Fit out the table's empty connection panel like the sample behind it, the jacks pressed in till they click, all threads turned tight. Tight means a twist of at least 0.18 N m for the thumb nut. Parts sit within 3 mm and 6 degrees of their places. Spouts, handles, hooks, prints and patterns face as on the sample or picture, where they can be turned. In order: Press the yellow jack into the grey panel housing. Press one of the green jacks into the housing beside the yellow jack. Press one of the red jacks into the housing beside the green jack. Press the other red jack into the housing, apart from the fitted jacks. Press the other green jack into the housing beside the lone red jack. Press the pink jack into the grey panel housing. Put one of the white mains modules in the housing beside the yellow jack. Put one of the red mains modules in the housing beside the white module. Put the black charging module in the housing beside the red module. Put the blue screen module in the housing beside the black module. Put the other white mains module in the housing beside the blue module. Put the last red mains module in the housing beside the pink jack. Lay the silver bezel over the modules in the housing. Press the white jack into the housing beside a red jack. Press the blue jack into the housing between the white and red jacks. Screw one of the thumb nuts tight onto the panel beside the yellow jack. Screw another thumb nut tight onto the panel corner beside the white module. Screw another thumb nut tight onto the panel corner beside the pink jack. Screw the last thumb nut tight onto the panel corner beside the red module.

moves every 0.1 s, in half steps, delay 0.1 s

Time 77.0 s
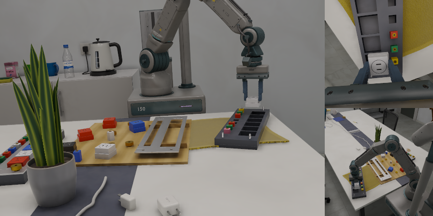C513 R578566565499600500408500540041e525452609

R509502502
hold
hold
R500514500
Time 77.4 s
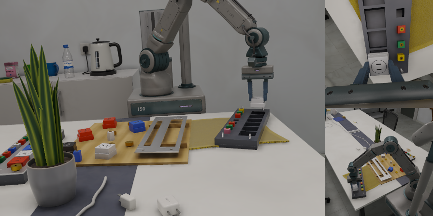C513 R581567566500600500408500539041e527453609

R500526500502500499500e504512484
R500532500e505514482
R498526501
R499520502
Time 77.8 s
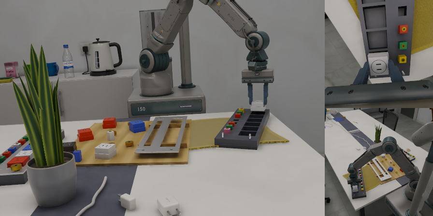C513 R581571566500600501408500539041e528455606

R500518500
R499518498
R500518500
R500516500
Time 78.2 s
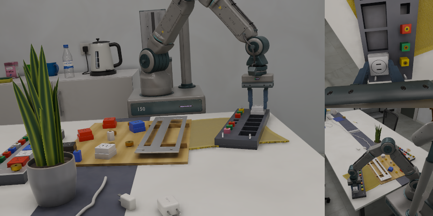C513 R581575566500600501408500539041e530456605

R500514500
R500508500
hold
hold
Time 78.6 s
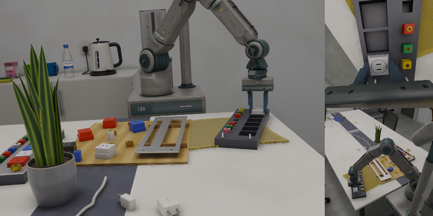C513 R581578566501600500408500539041e531458604

R500502500500500500510
hold
hold
hold
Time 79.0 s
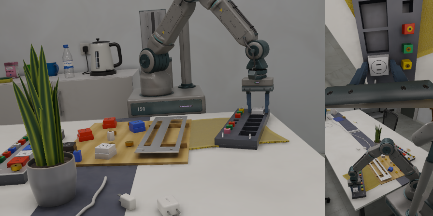C513 R581578566500600500408500539051e531458604

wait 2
R496474499500498500500
R485452500500494500504
R454446501500492500500
R420460502500492500500
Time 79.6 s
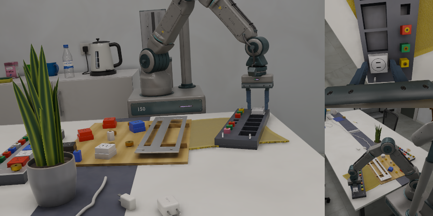C513 R580573566501600500407500537054e528455605

R397478503500492500500
R387490505500492500500
R385498506501492502500
R385500504501492502500
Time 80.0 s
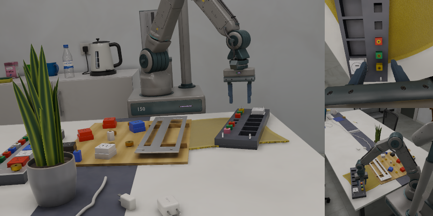C513 R562568567501600500405501532055e516447609

R385500504500490500500
R385500504500490500500
R385500504501492502500
R385500504501492502500
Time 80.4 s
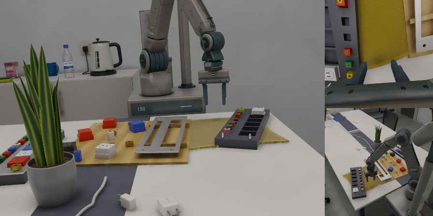C513 R538568568501600500403501526055e504442613

R385500504500492500500
R385500504500492500500
R387500503499492502500
R387500503499492502500
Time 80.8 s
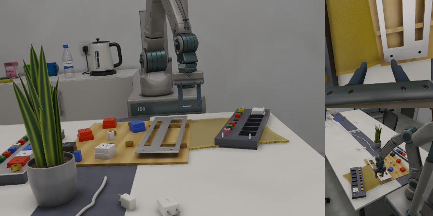C513 R515568568501600500402501520055e494439617

R385500504501492502500
R385500504500490500500
R385500504500490500500
R385498504501492502500
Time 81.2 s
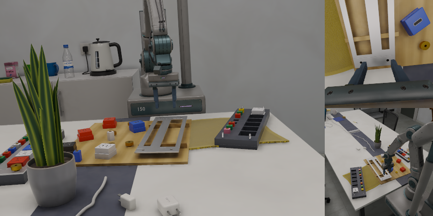C513 R491568569500600500401500514055e486437620

R385500504501492502500
R385502504501490502500
R385506504500490500500
R387512503500492500500
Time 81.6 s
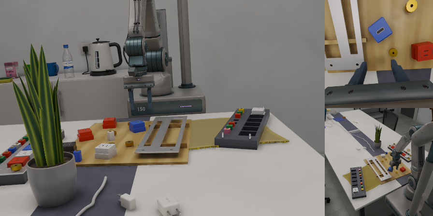C513 R468568570500600500400500508055e478437620

R395518503501492502500
R403518503499492502500
R424516503499494502500
R444514501500496500500
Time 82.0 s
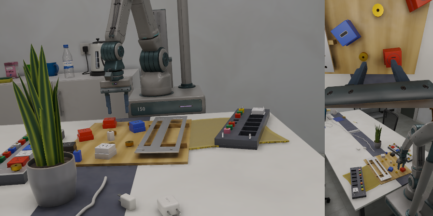C513 R446571571500600500400500502055e469440616

R473508499
hold
hold
hold
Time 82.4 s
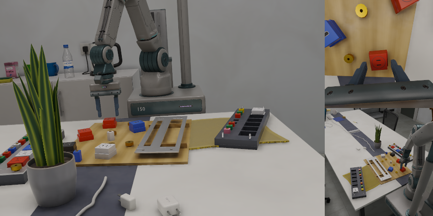C513 R439573571500600500400500500055e464442614

R500514500
R500528500
R500530500
R500522500
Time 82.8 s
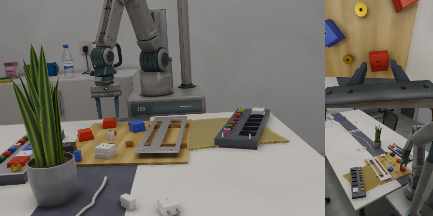C513 R439575571500600500400500500055e464443612

hold
hold
R500500500
R500500500500500500460
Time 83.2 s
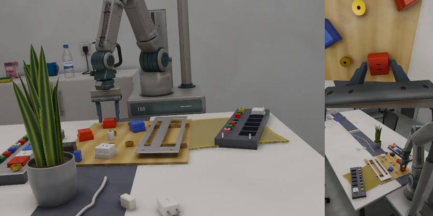C513 R439578571500600500400500500055e462444610

R500500500500500500460
R500500500500500500460
R500500500500500500490
R500500500500500500490
R500500500500500500490
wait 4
R500464500
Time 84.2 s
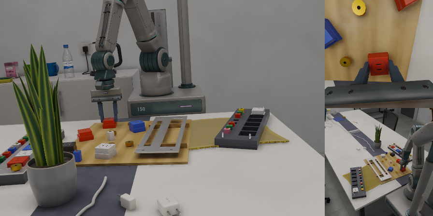C513 R439578571500600500400500500041e462444610

R506430500
R536420496498502501500
R573442492500504500500
R598468486500506500500
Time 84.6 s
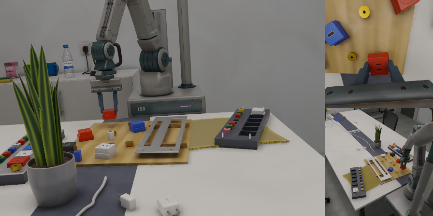C513 R442568571500600500400500501041e468439618

R608486486500508500500
R611496487500510500500
R613500486502510499500
R611500487501510498500
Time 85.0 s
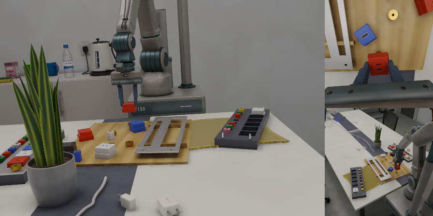C513 R463563568499600500400499506041e477437622

R611500487499510498500
R613500486499510498500
R613500486500508500500
R612500484500508500500
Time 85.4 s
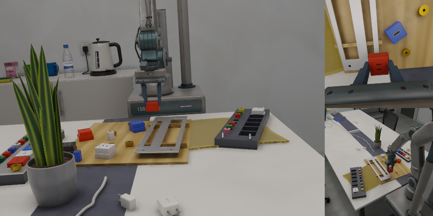C513 R485563565500600500401500513041e484437621

R611500487499510498500
R611500487499510498500
R610500485499510498500
R612500484500510500500
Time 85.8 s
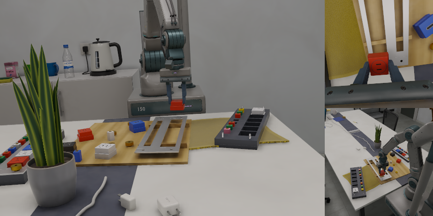C513 R508563563500600500402500519041e491438617

R613500486500510500500
R611500487499508498500
R611500487499508498500
R611500487499510498500
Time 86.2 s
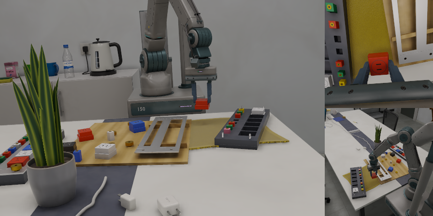C513 R531563560500600500403500526041e500441612

R613502486500510500500
R610504485500510500500e551530469
R608506486500510500500
R602508487499508498500
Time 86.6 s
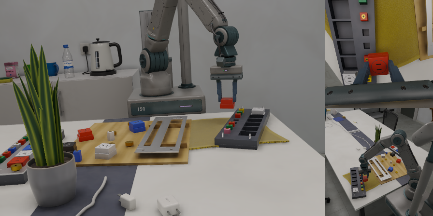C513 R554564557499600500405499532041e511447606

R597510489499508498500
R576510491499506498500
R554508493499504498500
R526504497
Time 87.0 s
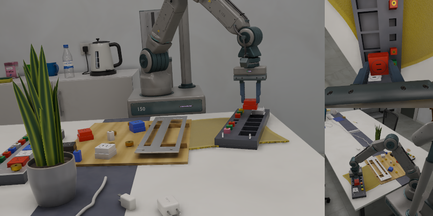C513 R573566554500600500407500538041e521454602

hold
R500500500
hold
R500502500
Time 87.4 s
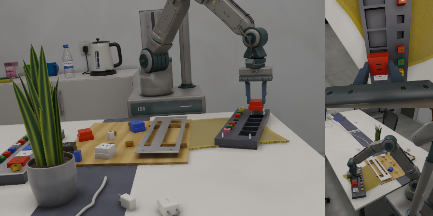C513 R576566554500600500408500538041e523455601

R498514501
R498526501
R498530501
R500526500
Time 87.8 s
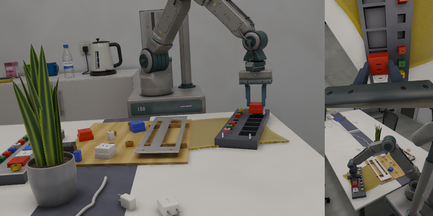C513 R576570554500600500408500538041e524456600

R500520500
R498518501
R498518501
R500518500
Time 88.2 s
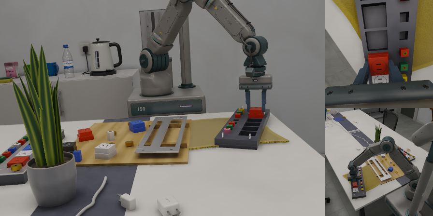C513 R576574554500600500408500538041e525458599

R500518500
R500514500
R500508500
hold
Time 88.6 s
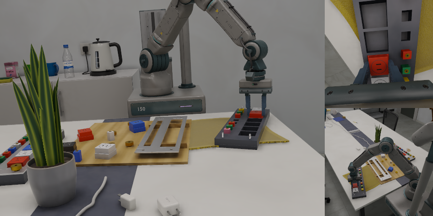C513 R576578554500600500408500538041e527460597

hold
R500500500500500500510
hold
hold
hold
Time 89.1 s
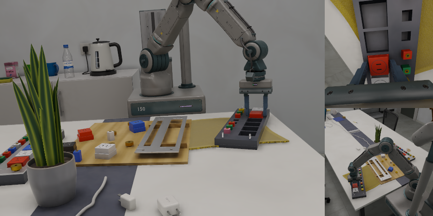C513 R576578554500600500408500538051e527460597

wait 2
R496476499500506500500
R486454496500512500504
R456446485500516500500
R424460474500518500500
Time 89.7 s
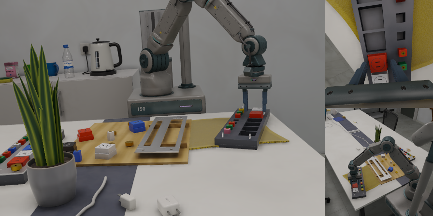C513 R574572554500600500410500543055e525458599

R400478464500520500500
R392490464500522500500
R390498463500522500500
R390500463500522500500
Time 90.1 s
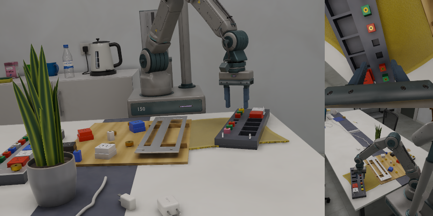C513 R555568547500600500417501556055e515452600

R389500461500520500500
R389500461501520502500
R390500463501520502500
R390500463500522500500
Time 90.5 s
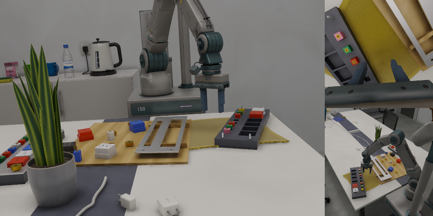C513 R532568539500600500426500567055e506450599

R390500463500522500500
R390500463500522500500
R391500462500520500500
R389500461500520500500e453508480
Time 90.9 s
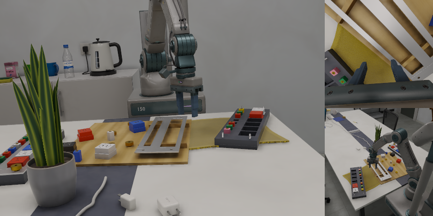C513 R510568531501600500437500578055e498450596

R387500462501520502500e452512478
R390500463501522502500
R392500464500522500500
R391500462500520500500
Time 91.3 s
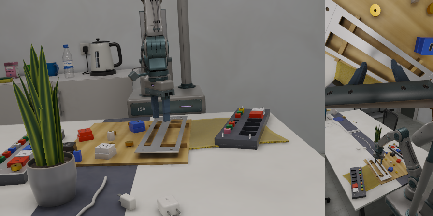C513 R487568524500600500449500586055e488452592

R389500461500520500500
R389500461498520501500
R390500463498522501500
R390500463500522500500
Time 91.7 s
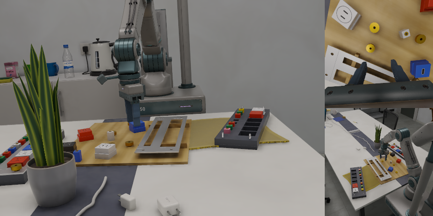C513 R465568516500600500462500593055e479456586

R391500462500522500500
R390502463501520502500
R390506463499520502500
R391512462498520501500
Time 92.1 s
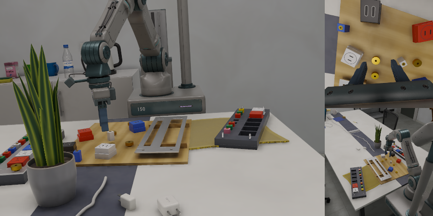C513 R442568508500600500477500597055e470464580

R396516465500520500500
R408518468500520500500
R428518475500516500500
R449514483498510501500
